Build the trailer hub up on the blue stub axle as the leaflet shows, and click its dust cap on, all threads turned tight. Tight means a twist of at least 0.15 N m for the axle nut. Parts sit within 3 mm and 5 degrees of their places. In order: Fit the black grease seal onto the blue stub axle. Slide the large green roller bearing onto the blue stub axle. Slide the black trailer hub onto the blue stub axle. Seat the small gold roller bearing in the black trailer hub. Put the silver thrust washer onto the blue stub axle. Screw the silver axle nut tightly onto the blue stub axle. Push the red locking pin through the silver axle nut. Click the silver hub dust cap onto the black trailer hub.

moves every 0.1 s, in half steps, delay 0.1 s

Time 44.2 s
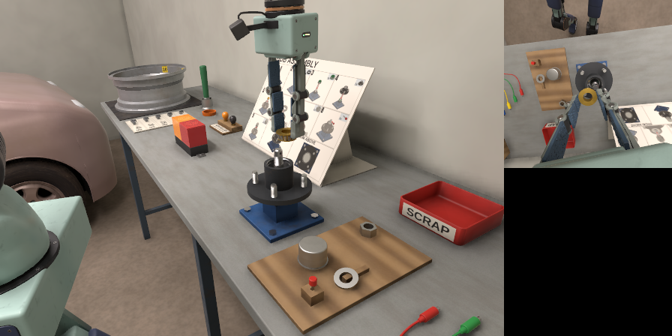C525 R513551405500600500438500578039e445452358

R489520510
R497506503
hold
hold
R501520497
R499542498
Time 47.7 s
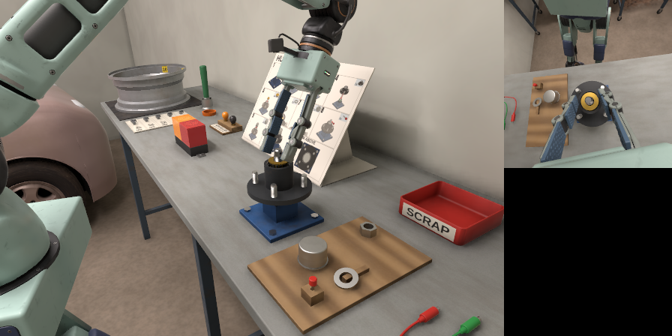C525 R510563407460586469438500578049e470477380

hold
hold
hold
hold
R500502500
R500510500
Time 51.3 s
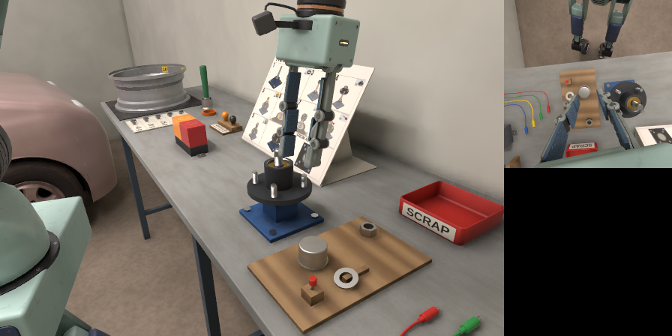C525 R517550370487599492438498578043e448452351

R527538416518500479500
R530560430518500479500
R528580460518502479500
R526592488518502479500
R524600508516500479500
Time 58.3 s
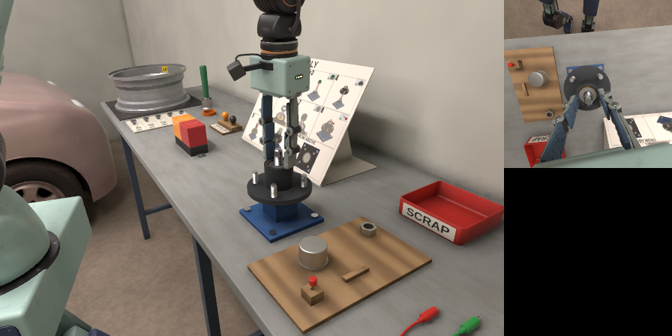C525 R511566407497600503436496577047e449455361

R500492500
R500470500
R508446497500492500500
R525430487500472500500
R545434477499450498500
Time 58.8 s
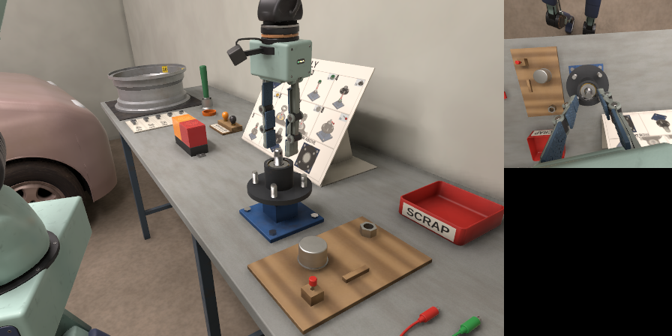C525 R512558407497600503433496574047e447454359

R564458470501434497500
R572484465499428498500
R577498461499426498500
R577504461501424497500
R575512462501424497500
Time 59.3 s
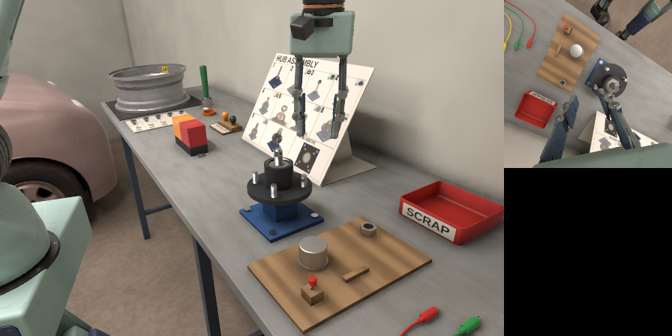C525 R530550397498600502402497520047e455457356

R572522465499426496500
R567538469499424496500
R556554473500424496500
R543568478501424497500
R527578486499424498500
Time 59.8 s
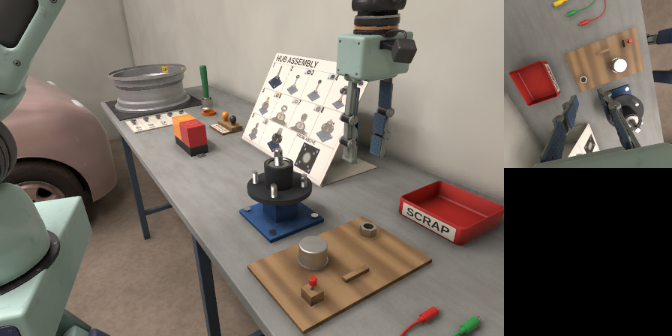C525 R547560389499600501413499452047e470466353

R515586494499426496500
R506584498500436496500
R499570498501460497500
R500550500500484500500
R500526500
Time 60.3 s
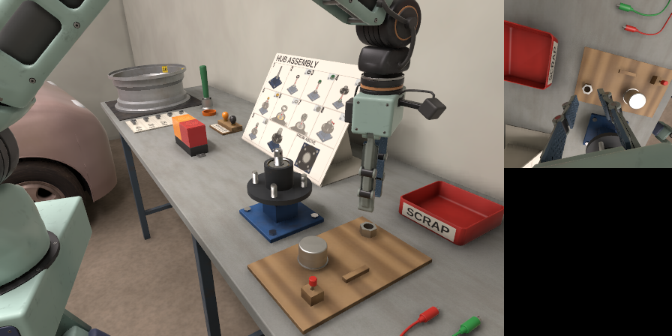C525 R550581387500600500449500414047e479473350

hold
hold
hold
R501516502500500500493
R501534502
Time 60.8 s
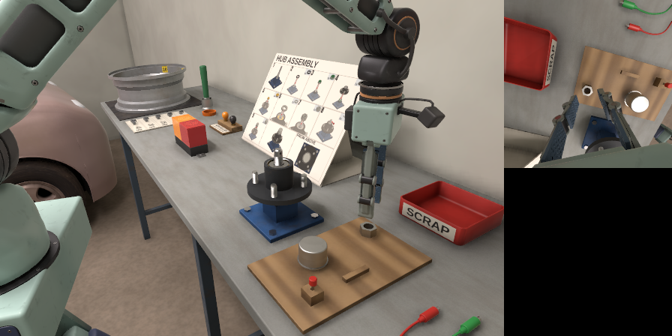C525 R550583387500600500449500414046e480474350

R501548502
R501550502
R500542500
R500526500
R500510500
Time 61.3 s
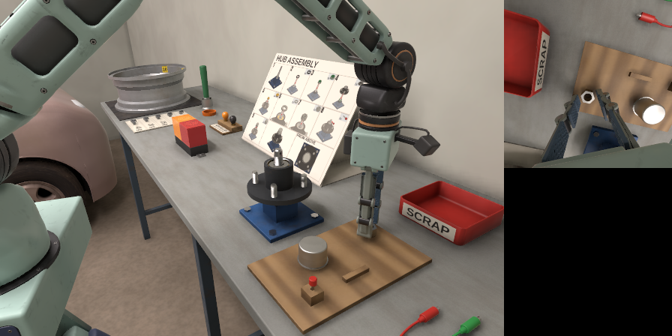C525 R550594387499600500450500414040e484479351

hold
hold
R500500500500500500482
hold
hold
hold
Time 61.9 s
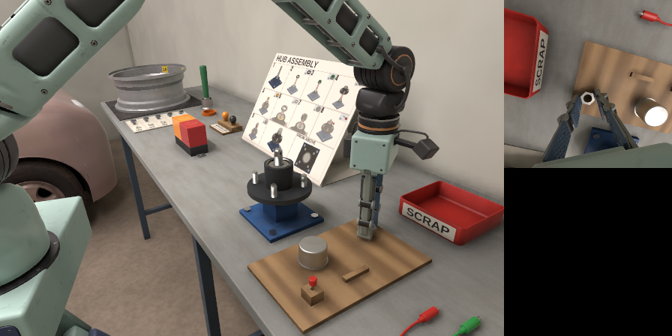C525 R550595387500600500450500414028e484480351

hold
hold
R500496500500500500494
R502474499
R502448499500496500500
R500420500500484500500
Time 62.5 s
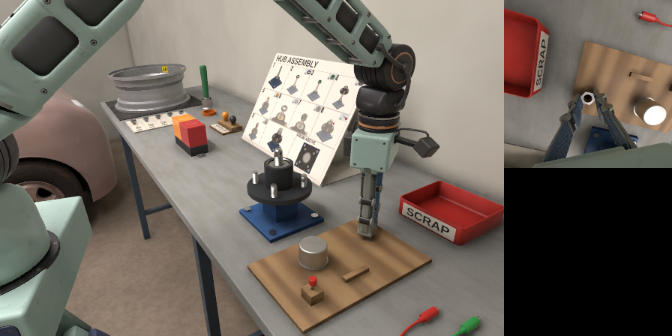C525 R550593387500600500450500414026e484479351

R498402501500472500500
R494392502500462500500
R487392505500454500500
R473400514500452500500
R457408522500452500500
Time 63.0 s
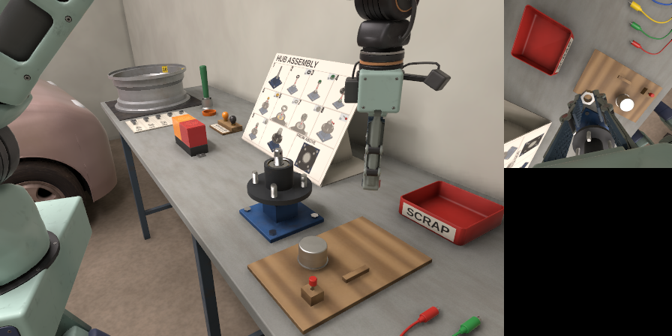C525 R549567388500600500476500403026e476470347

R435430532498452501500e449460502
R418452539499450503500e444460504
R406474545501450502500
R402490547501452502500
R402500547501454502500
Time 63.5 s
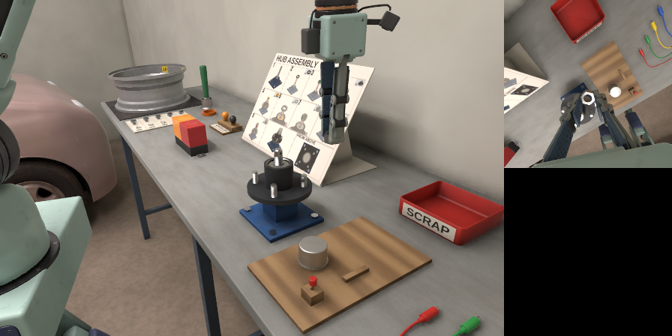C525 R531551397501600500522500402026e461459347

R408506546501458502500
R433520533500472500500
R460532519
R484524508501496502500
hold
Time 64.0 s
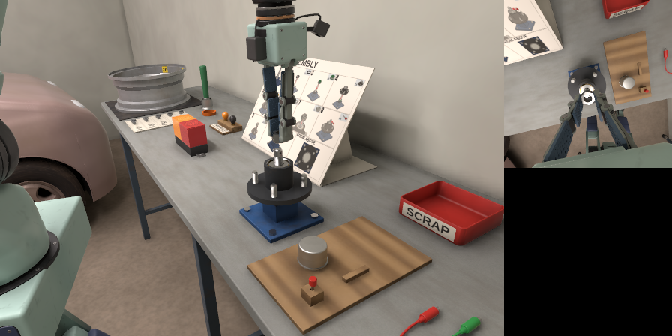C525 R511554407501600500550499413026e452454348

hold
hold
R499518498
R499534498
R500536500
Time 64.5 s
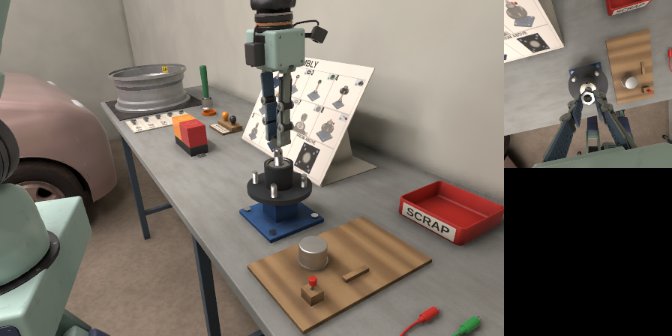C525 R510558407500600500551500414026e454455348

R498528501
R500522500
R500516500
hold
R500502500
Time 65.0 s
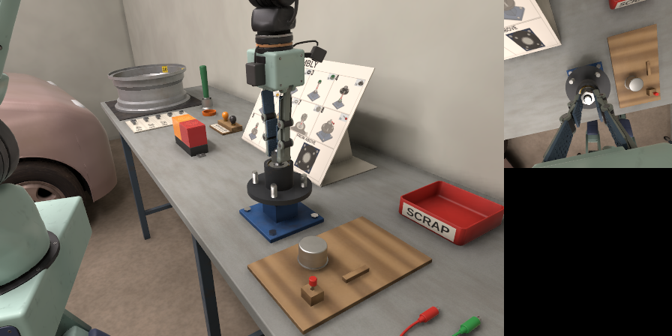C525 R510564407500600500551500414026e456456349

hold
hold
R500502500500532500500
R500502500500566500500
R500502500500590500500
R500502500500604500500
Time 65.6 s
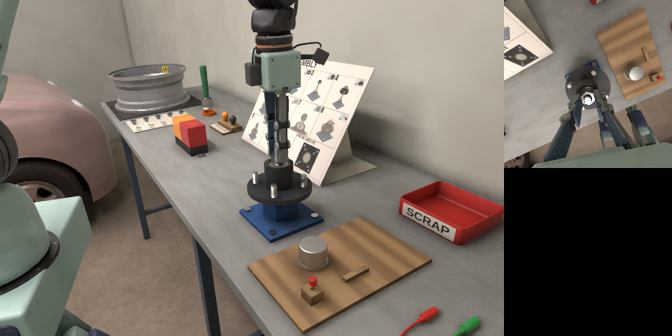C525 R510564407500600500521500402026e455456350

R500502500500610500500
R500502500500610500500
R500504500500610500500
R500504500500610500500
R500504500500610500500
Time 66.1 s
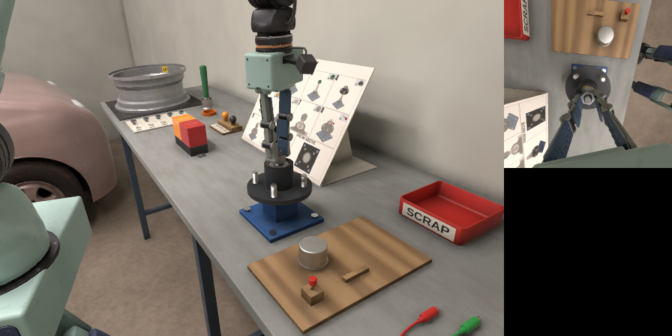C525 R510564407500600500428500430026e452455354

R500504500500608500500
R499504498500610500500
R499504498500610500500
R499504498500608500500
R499504498500608500500
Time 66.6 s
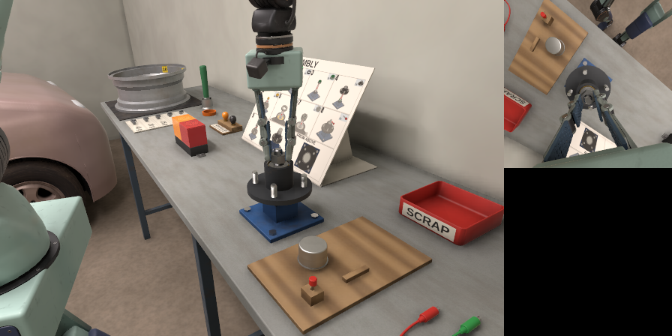C525 R510564407500600500403500525026e450454358

R499504498500608500500
R499504498500610500500
R499504498500612500500
R499504498500608500500
R499504498500610500500
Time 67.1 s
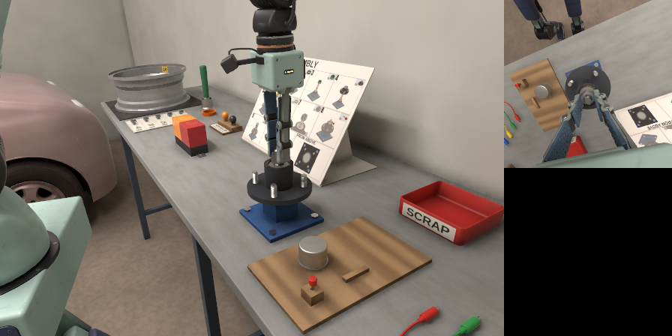C525 R510564407500600500470500595026e447454361

R499504498500610500500
R499504498500608500500
R499504498500610500500
R499504498500610500500
R499504498500610500500
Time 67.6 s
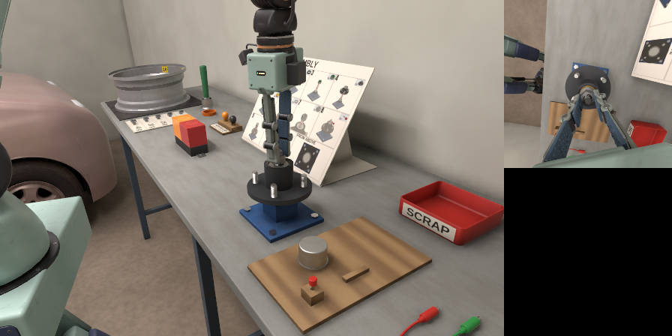C525 R510564407500600500566500575026e445454365

R499504498499608498500
R499504498499610498500
R499504498500610500500
R499504498500608500500
R499504498500610500500
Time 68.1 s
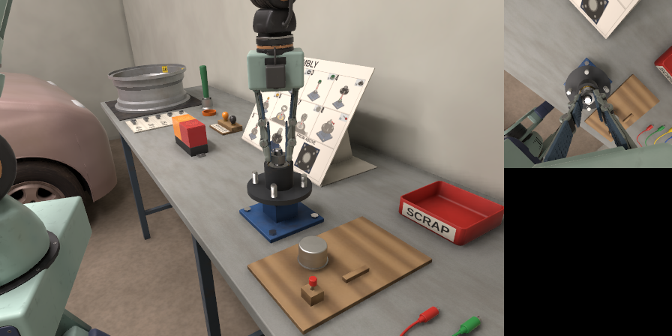C525 R510564407500600500599500484026e442455368

R499504498500608500500
R499504498500596500500
R501502497500578500500e486506524
R501502497500546500500
R501502497499518498500
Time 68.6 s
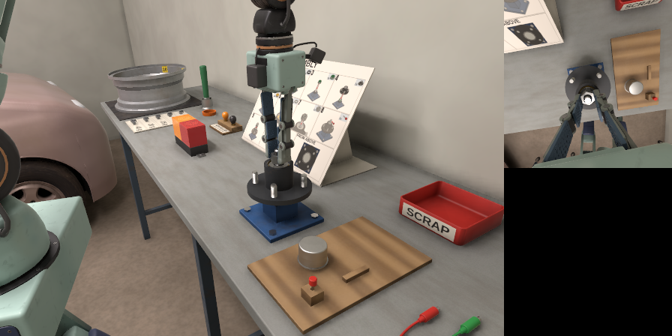C525 R510564407500600501553501415026e439456373

hold
hold
R501502497500498500513
hold
hold
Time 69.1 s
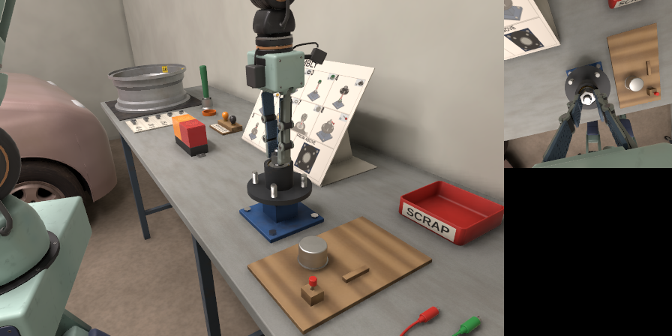C525 R510565407500600501550501413033e438456374

hold
R500500500498496501500
R500500500498468501500
R500502500500438500500
R500500500500412500500
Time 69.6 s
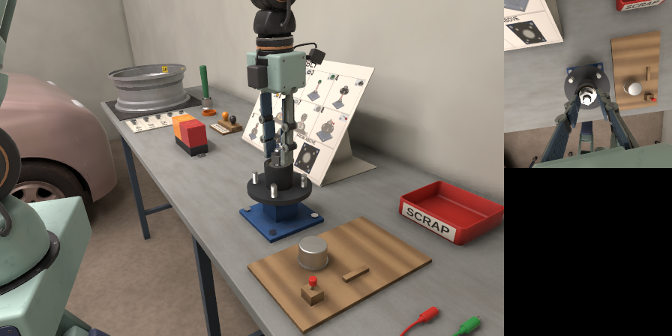C525 R510565407500600500563500423040e439456374

R500500500500398500500
R501500502500394500500
R500500500500390500500
R500500500500390500500
R500500500500392500500
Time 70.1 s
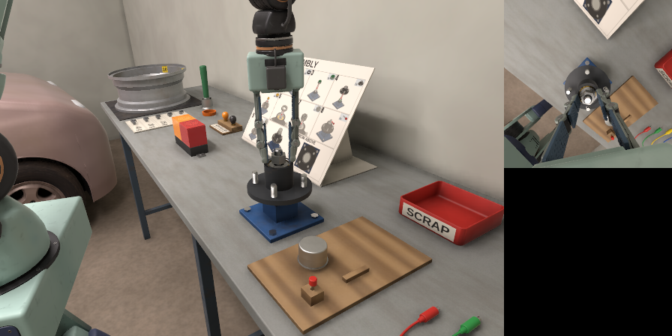C525 R510565407500600500600500508040e441455369

R500500500501392502500
R500500500501390502500
R500500500500390500500
R499500503500392500500
R500500500500390500500
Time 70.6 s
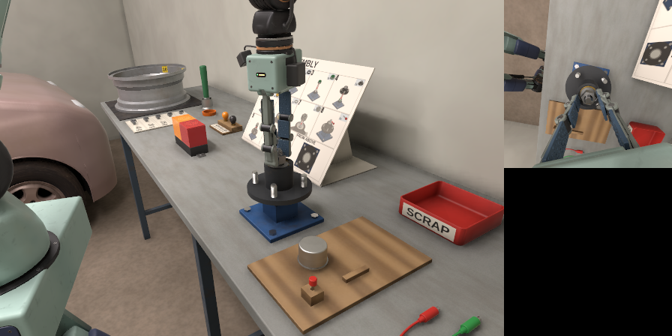C525 R510565407500600500546500589040e444454365

R502500499500390500500
R500500500500390500500
R499500503500390500500
R500500500500392500500
R500500500500392500500
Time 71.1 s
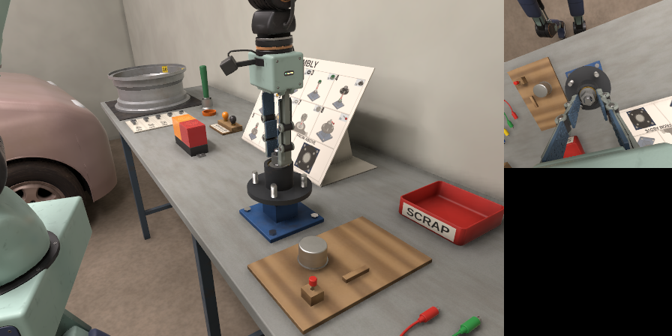C525 R510565407500600500448500585040e447454361

R500500500500392500500
R500500500500390500500
R502500499500390500500
R500500500500390500500
R500500500500390500500
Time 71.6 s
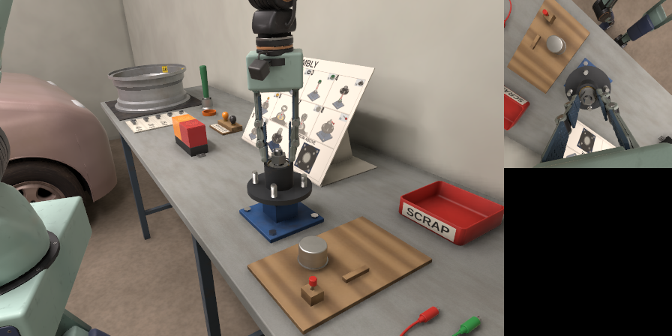C525 R510565407500600500400500501040e450454358

R500500500500390500500e505500492
R500500500499392498500
R498500501499392498500
R500500500500390500500
R502500499500392500500
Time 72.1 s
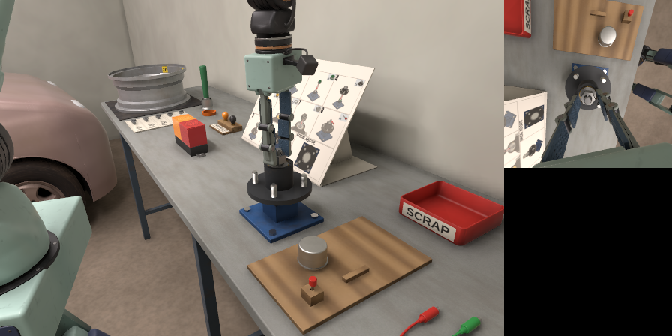C525 R510565407500600500448500415040e452455355

R500500500500392500500
R498500501500394500500
R500500500500404500500
R500500500500422500500
R500500500500454500500
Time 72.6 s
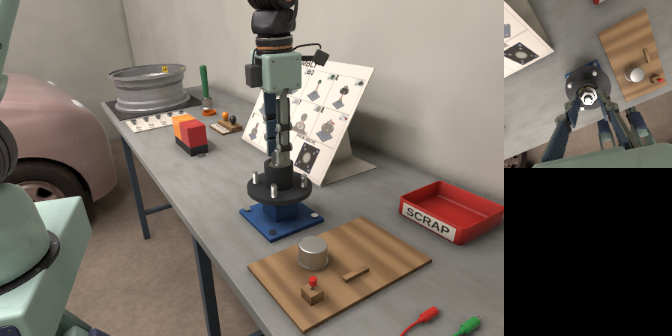C525 R510565407500600500544500410040e456456350

hold
hold
hold
R500500500500500500482
hold
hold
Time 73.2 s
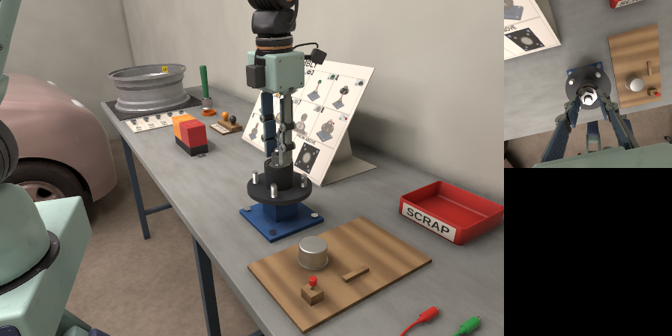C525 R510565407500600500550500414038e456456349

hold
hold
hold
R500500500500518500494
R500500500500548500500
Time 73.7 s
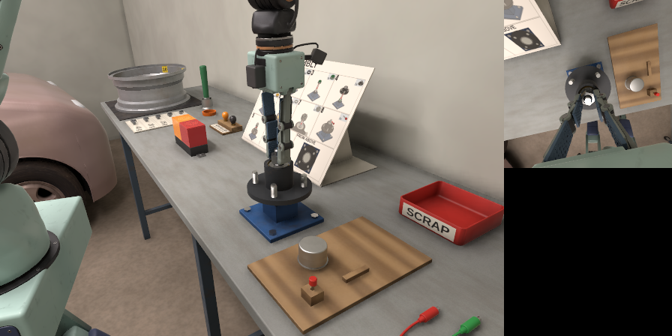C525 R510565407500600500549500413026e456456349

R500500500500576500500
R500500500500596500500
R500500500500606500500
R500500500500610500500
R500500500500608500500
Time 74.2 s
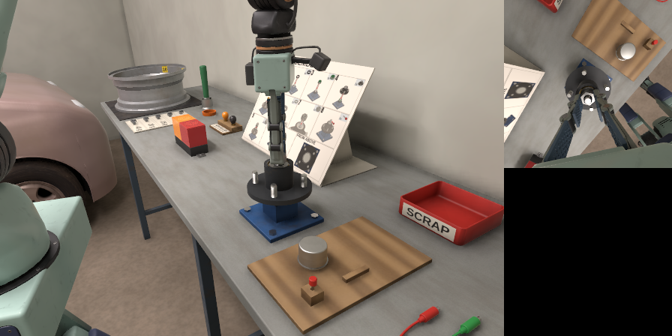C525 R510565407500600500472500404026e453455353

R500500500500610500500
R500500500500610500500
R499500498500610500500
R499500498500610500500
R499500498500610500500
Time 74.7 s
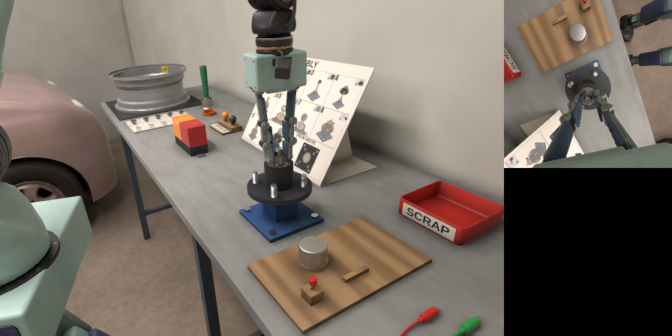C525 R510565407500600500403500474026e451454356

R499500498500608500500
R499500498500610500500
R499500498500610500500
R499500498500608500500
R499500498500608500500
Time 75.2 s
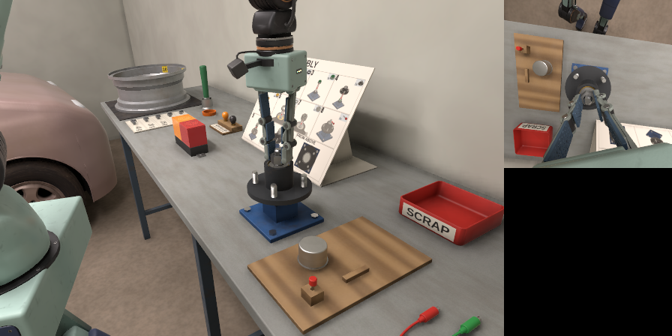C525 R510565407500600500427500569026e448454360

R499500498500610500500
R499500498500610500500
R499500498500610500500
R499500498500608500500
R499500498500610500500
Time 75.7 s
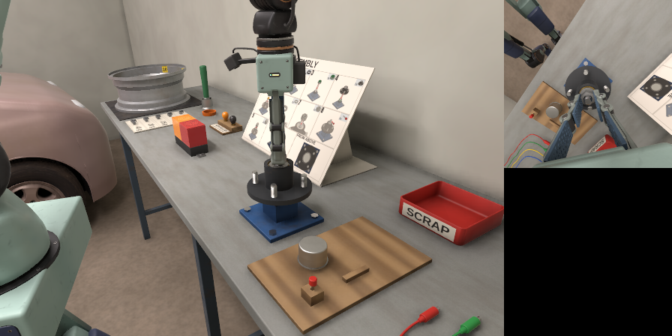C525 R510565407500600500530500595026e445454364

R499500498500610500500
R499500498499610498500
R499500498499610498500
R499500498500610500500
R499500498500610500500
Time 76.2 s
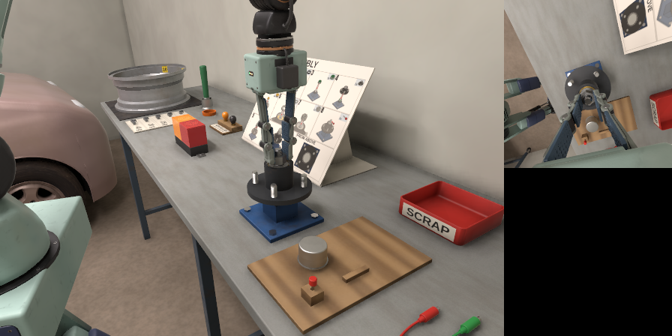C525 R510565407500600500594500534026e443455367

R499500498500610500500e485504523
R499500498500610500500
R499500498499610498500
R499500498500602500500
R499500498500590500500
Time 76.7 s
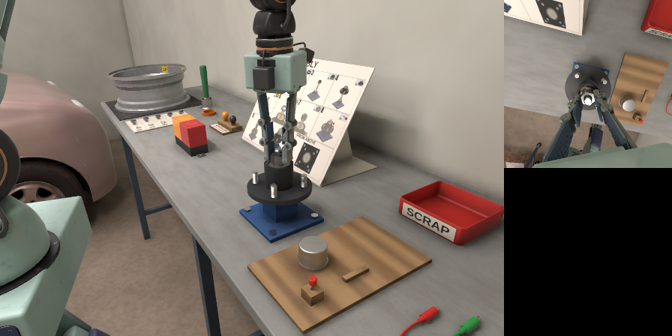C525 R510565407500600501578500438026e440455372

R499500498498562501500
R501500497498530501500
hold
hold
R499500498500500500513
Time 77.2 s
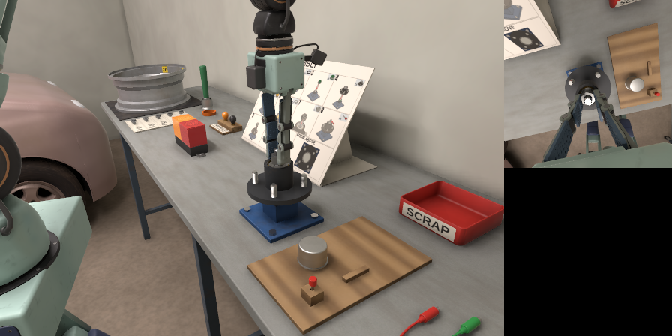C525 R510565407500600500550500413026e438456375

hold
hold
hold
R501500502500494500500
R500500500500468500500
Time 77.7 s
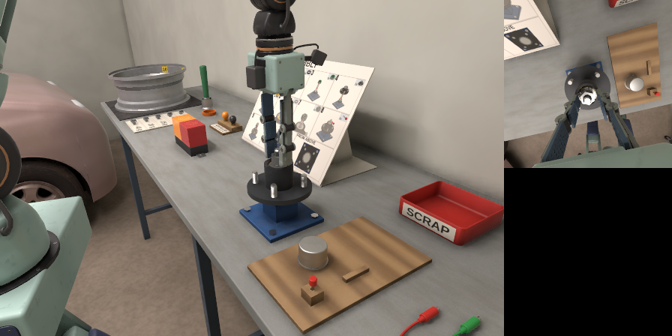C525 R510565407500600500550500414040e438456375

R502500499500438500500
R500500500500412500500
R500500500500396500500
R500500500500392500500
R500500500500392500500
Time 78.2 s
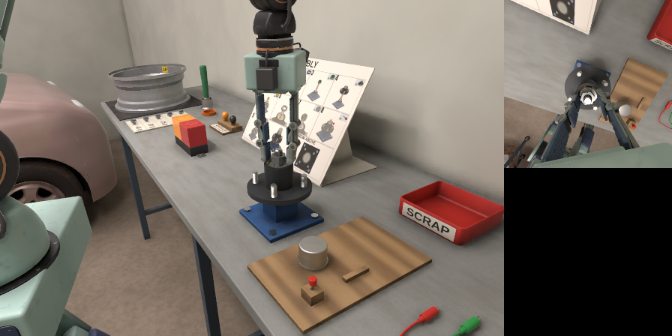C525 R510565407500600500597500478040e441455371

R500500500500392500500
R500500500500392500500
R500500500500392500500
R500500500500392500500
R500500500500390500500
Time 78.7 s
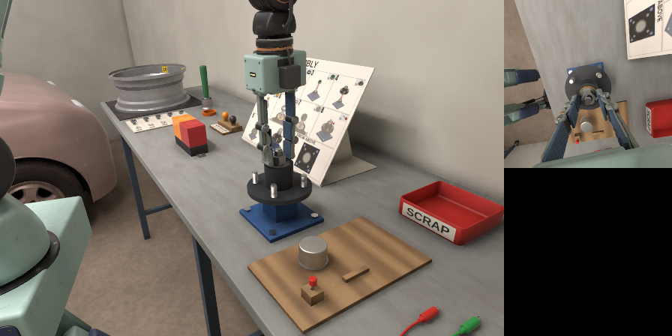C525 R510565407500600500578500563040e443455367

R500500500500390500500
R500500500500392500500
R500500500500392500500
R500500500500390500500
R500500500500390500500
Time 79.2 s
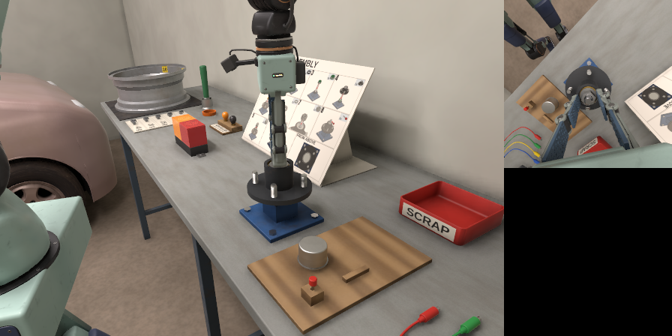C525 R510565407500600500487500599040e446454363

R500500500500390500500
R500500500500390500500
R500500500498392501500
R500500500498392501500
R500500500500390500500
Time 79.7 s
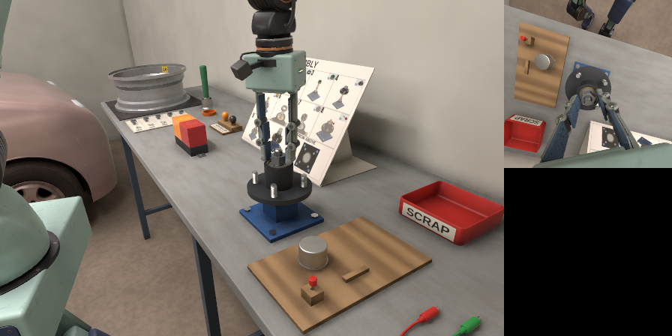C525 R510565407500600500409500540040e448454359

R500500500500390500500
R500500500500390500500
R501500502500392500500
R500500500500392500500
R500500500500390500500
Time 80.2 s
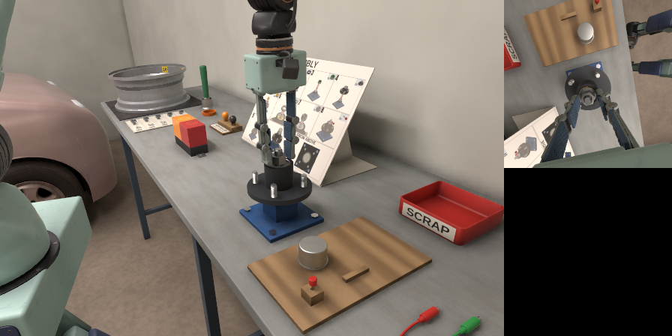C525 R510565407500600500418500443040e451455356

R500500500500390500500e507502491
R500500500500392500500
R500500500500390500500
R499500498500392500500
R500500500500404500500
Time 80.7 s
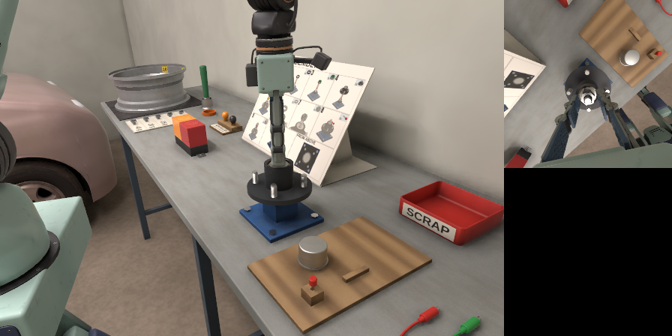C525 R510565407500600500506500400040e454455352

R500500500500422500500
R500500500500456500500
R500500500500484500500
hold
hold
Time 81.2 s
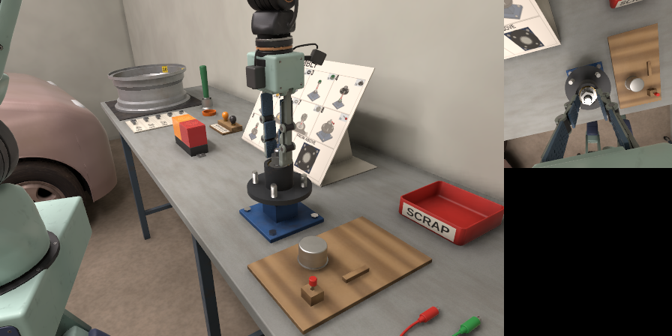C525 R510565407500600500551500414040e456456349

R500500500500502500482
hold
hold
hold
hold
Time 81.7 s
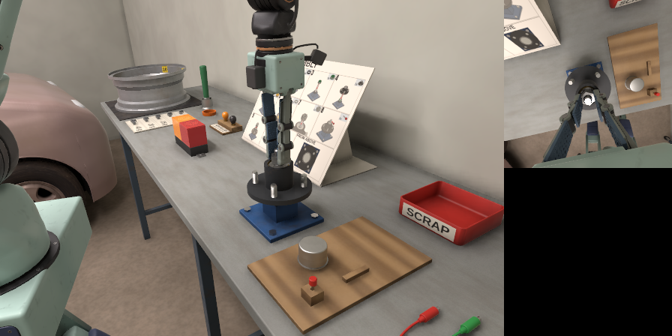C525 R510565407500600500550500414027e456456349

R500500500500500500494
R500500500500506500500
R500500500500532500500
R500500500500562500500
R500500500500588500500
R500500500500602500500
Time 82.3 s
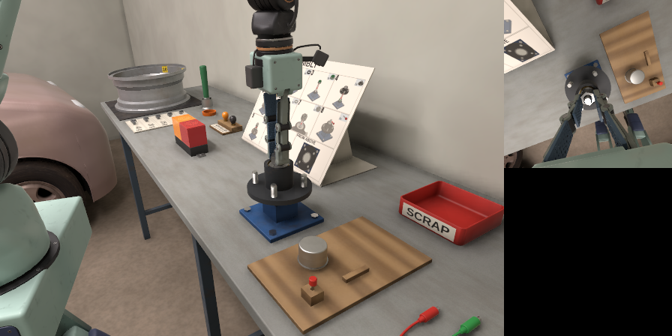C525 R510565407500600500521500402026e455455351

R500500500500608500500
R500500500500610500500
R500500500500610500500
R499500498500610500500
R499502498500610500500
